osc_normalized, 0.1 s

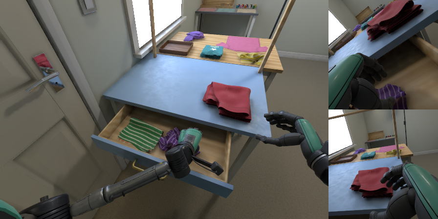R 491 -192 924, 52 64 -57, 86 -40 32, 60, tips 15 9 124, 21 84 125, 4 84 125, -13 84 122, -28 87 110. L 495 -5 754, 33 -12 -94, -93 12 -35, 41, tips 15 -19 124, 21 -75 125, 4 -75 125, -13 -75 121, -28 -78 109. Base. Head 14 36. Camera 150 22 1276, 69 20 -69, 24 -97 -4

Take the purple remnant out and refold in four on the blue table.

[0.000, 0.000, 0.000, 0.000, 0.000, 0.000, -0.26, 0.000, 0.000, 0.000, 0.000, 0.000, 0.000, 0.000, 0.000, 0.000, 0.000, 0.000, 0.000, 0.000, 0.000, 0.000, 0.000, 0.000, -0.042, 0.000, 0.000, 0.000, 0.14, 0.000, 0.000, 0.000, 0.000, 0.000, 0.000, 0.000, 0.000, 0.000, 0.000, 0.000, 0.000, 0.000, 0.000, 0.000, 0.000, 0.000, 0.000, 0.000, 0.000]
